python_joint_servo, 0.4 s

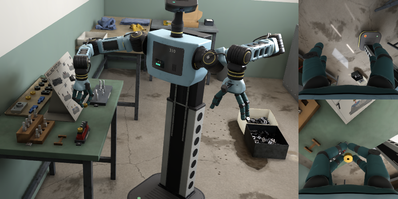R joints 65 61 -68 108 -101 94 44, 453 -268 133, -1 0 -100, -100 -2 1, 0, tips 19 -9 128, 19 7 127, -19 17 131, -19 -18 130. L joints 33 120 -25 111 -63 91 -84, 329 472 318, 0 0 -100, 0 -100 0, 112, tips 19 66 131, 19 -66 131, -19 -66 131, -19 66 131. Torso joints 761. Base. Camera 1428 949 867, -71 -57 -41, -64 76 5
right.servo_j([1.135, 1.057, -1.193, 1.880, -1.765, 1.635, 0.761])
right.gripper.move(0.000)
right.move_thumb(0.019, -0.009, 0.128)
right.move_index(0.019, 0.007, 0.127)
right.move_middle(-0.019, 0.017, 0.131)
right.move_ring(-0.019, -0.018, 0.130)
left.servo_j([0.573, 2.099, -0.441, 1.935, -1.094, 1.588, -1.465])
left.gripper.move(0.112)
left.move_thumb(0.019, 0.066, 0.131)
left.move_index(0.019, -0.066, 0.131)
left.move_middle(-0.019, -0.066, 0.131)
left.move_ring(-0.019, 0.066, 0.131)
torso.move(0.761)
base.move(0.000, 0.000, 0.000)

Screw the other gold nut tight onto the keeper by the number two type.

right.servo_j([1.097, 0.867, -1.253, 1.690, -1.875, 1.554, 0.759])
right.move_middle(-0.019, 0.005, 0.127)
right.move_ring(-0.019, -0.006, 0.126)
left.servo_j([0.578, 2.102, -0.445, 1.937, -1.091, 1.588, -1.466])
